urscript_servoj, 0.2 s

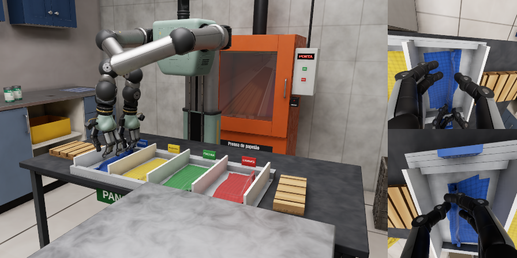R joints 90 -8 -122 78 -66 2 76, 489 38 56, 5 -13 -99, -19 97 -13, 13, tips 0 -11 145, 23 -6 136, 0 20 147, -23 20 147. L joints 88 14 -113 60 -58 15 -119, 655 88 92, 4 -18 -98, 19 -96 18, 21, tips 0 13 145, 23 -35 147, 0 -26 146, -23 -61 146. Torso joints 817. Base. Camera 1318 1051 460, -77 -59 -25, -61 79 1
servoj([1.5674, -0.1385, -2.1207, 1.3681, -1.1552, 0.0411, 1.3290]) # right
rq_move(228) # right
set_thumb([0.000, -0.011, 0.145]) # right
set_index([0.023, -0.006, 0.136]) # right
set_middle([0.000, 0.020, 0.147]) # right
set_ring([-0.023, 0.020, 0.147]) # right
servoj([1.5301, 0.2441, -1.9753, 1.0430, -1.0205, 0.2565, -2.0713]) # left
rq_move(213) # left
set_thumb([0.000, 0.013, 0.145]) # left
set_index([0.023, -0.035, 0.147]) # left
set_middle([0.000, -0.026, 0.146]) # left
set_ring([-0.023, -0.061, 0.146]) # left
set_torso([0.817])
set_base([0.000, 0.000, 0.0000])

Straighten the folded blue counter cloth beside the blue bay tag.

servoj([1.5605, -0.0831, -2.0847, 1.4051, -1.1200, 0.0480, 1.3083]) # right
set_index([0.023, -0.005, 0.136]) # right
servoj([1.5200, 0.1635, -2.0192, 0.9842, -1.0607, 0.2315, -2.0523]) # left
rq_move(212) # left
set_thumb([0.000, 0.013, 0.144]) # left
set_index([0.023, -0.036, 0.147]) # left
set_middle([0.000, -0.026, 0.147]) # left
set_torso([0.818])
set_base([0.000, 0.000, -0.0005])
